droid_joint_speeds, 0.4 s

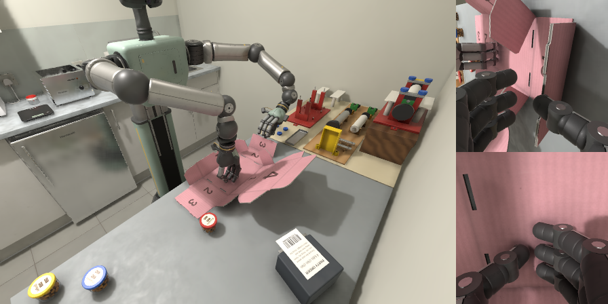R joints 96 10 -115 78 -70 10 69, 572 -62 21, 0 -4 -100, 3 100 -4, 4, tips 0 -11 145, 23 10 146, 0 10 146, -23 10 146. L joints 84 59 -102 84 -44 47 36, 557 229 85, -1 -81 -58, 0 58 -81, 15, tips 0 10 141, 23 -23 147, 0 -22 146, -23 -23 146. Torso joints 738. Base. Camera 1010 -501 613, -56 57 -59, 73 68 -4

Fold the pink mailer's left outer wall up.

[0.00, 0.00, 0.00, 0.00, 0.00, 0.00, 0.00, 0.87, 0.000, 0.001, -0.003, 0.000, -0.001, 0.003, 0.000, 0.000, 0.000, 0.000, 0.000, 0.000, 0.00, -0.01, 0.00, 0.00, 0.00, 0.00, 0.00, 0.73, 0.000, 0.030, 0.005, 0.000, 0.000, 0.000, 0.000, 0.000, 0.000, 0.000, 0.000, 0.000, 0.000, 0.000, 0.000, 0.002]
